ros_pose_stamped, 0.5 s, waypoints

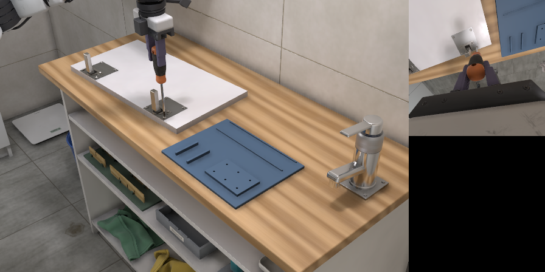R 763 214 198, 0 0 -100, 27 -96 0, 31. Camera 481 -944 778, 27 78 -57, 94 -35 -4
pose: {position: {x: 0.7628, y: 0.2137, z: 0.1981}, orientation: {x: 0.991, y: 0.134, z: 0.002, w: 0.001}}
gripper: {position: 0.0312}

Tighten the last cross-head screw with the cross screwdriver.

pose: {position: {x: 0.7640, y: 0.2112, z: 0.1981}, orientation: {x: 0.779, y: 0.627, z: 0.000, w: 0.003}}
gripper: {position: 0.0217}
